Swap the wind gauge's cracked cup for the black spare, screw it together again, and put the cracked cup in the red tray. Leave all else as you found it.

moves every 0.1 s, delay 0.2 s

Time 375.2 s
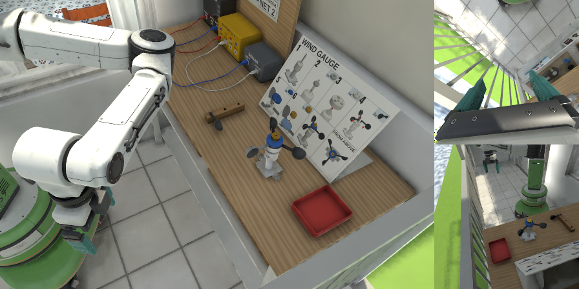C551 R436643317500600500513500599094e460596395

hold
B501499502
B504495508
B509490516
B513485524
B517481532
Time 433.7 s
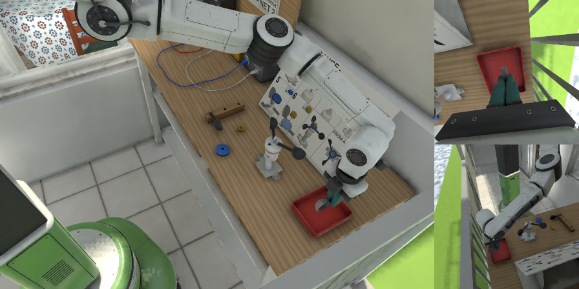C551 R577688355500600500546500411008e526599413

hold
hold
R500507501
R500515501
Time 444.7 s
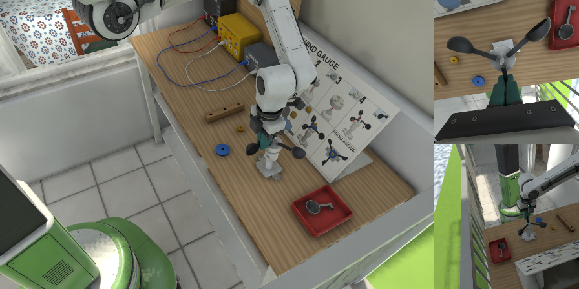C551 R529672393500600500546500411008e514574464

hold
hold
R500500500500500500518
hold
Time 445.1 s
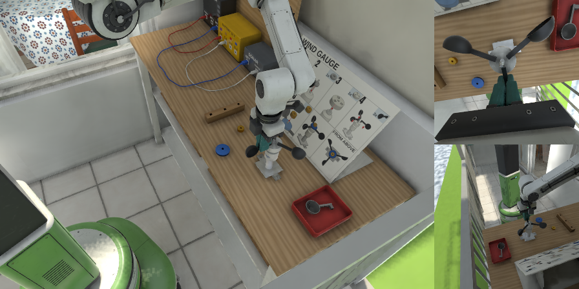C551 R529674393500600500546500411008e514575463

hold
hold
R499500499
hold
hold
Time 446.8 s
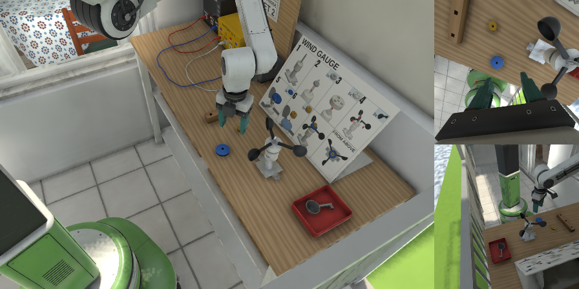C551 R506673411500600500592500462062e499571481

R492535506500479500500
R497526502500489500500
R499517501e500513497
R500509500501499500500
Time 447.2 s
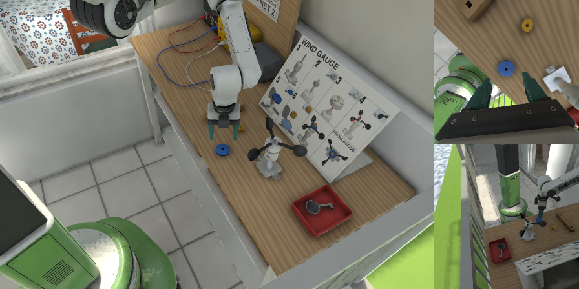C551 R501690416500600499600500502066e491589487

R500504500
hold
hold
hold
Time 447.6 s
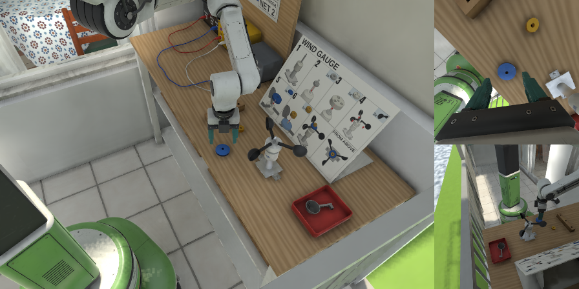C551 R501693416500600500600500504066e491593486

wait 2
R500508499
R500517499
R500524499
R499525499
R499521499
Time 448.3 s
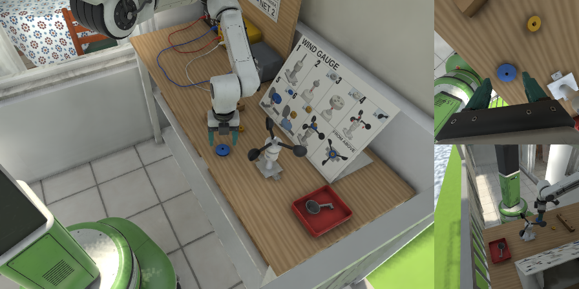C551 R501697415500600500600500504066e491595486

R500514500
R500506500
hold
R500500500
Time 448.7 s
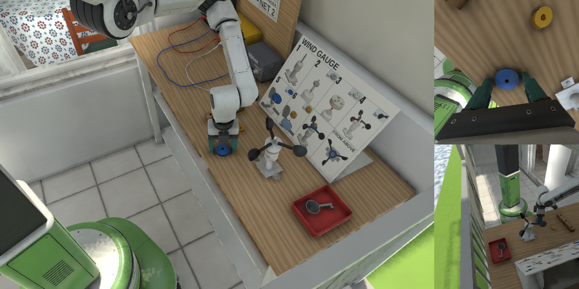C551 R501705415500600500600500504066e490602484

R500500500500500500460
R500500500500500500460
R500499500500500500460
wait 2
R500500500500500500460
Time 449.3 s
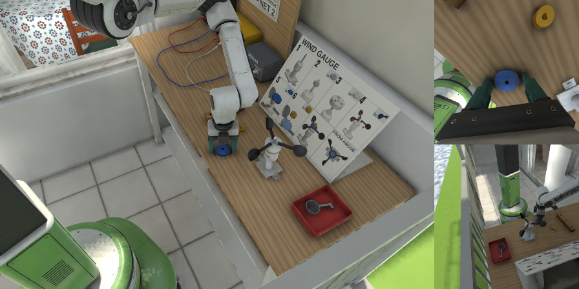C551 R501706415500600500600500504065e490602484

R500500500500500500460
R500500500500500500490
R500500500500500500490
R500500500500500500490
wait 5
R500492500
R500482500500499500500
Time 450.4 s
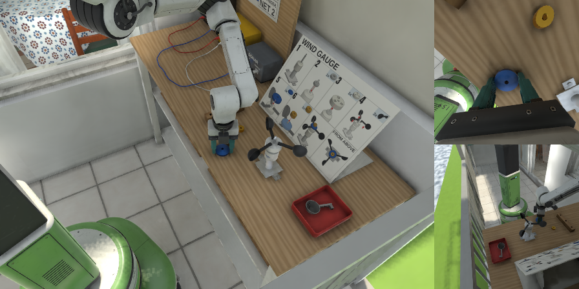C551 R501706415500600500600500504048e490602484

R502465499500494500500e501477506
R504451497500487500500e499472508
R509443496500477500500e497472508
R515441493500468501500e497477507
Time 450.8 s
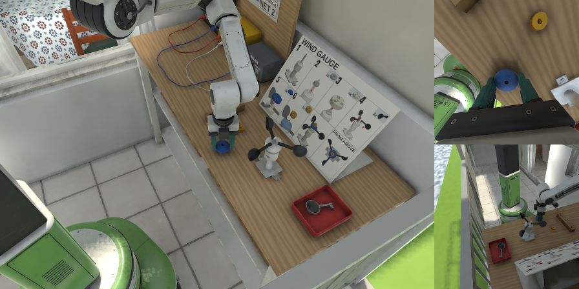C551 R501698415500600500600500507048e490597485

R526444488500463501500e504483501
R535450484500462500500e513486493
R545462480500462500500e522494484
R552473477500463500500e528497478
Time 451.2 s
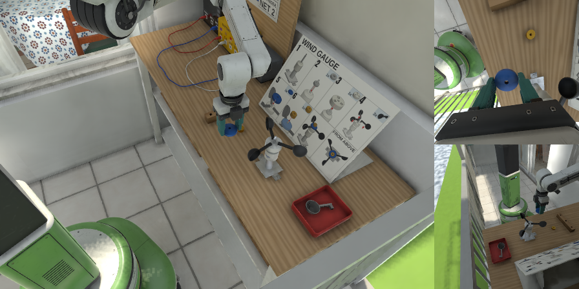C551 R508674412500600500589500546048e490587488

R553486475499468500500e530504472
R549494477500475499500e527504474
R537498483500485499500
R524499489
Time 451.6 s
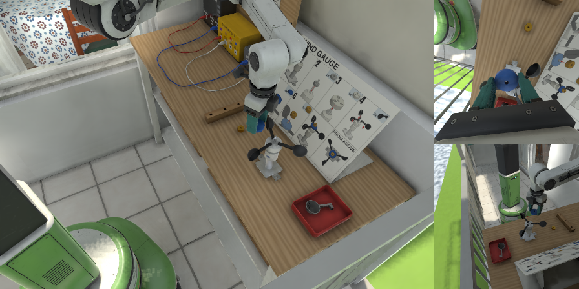C551 R530662402499600500551500586048e503586476

R511500495
R504500498500500500500
hold
hold
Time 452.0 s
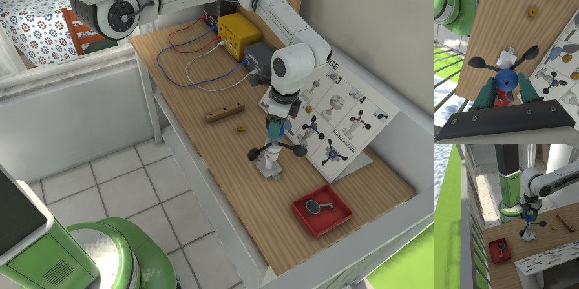C551 R539662398500600500543500591048e507587472

hold
R500506500
R500513500
R500518500
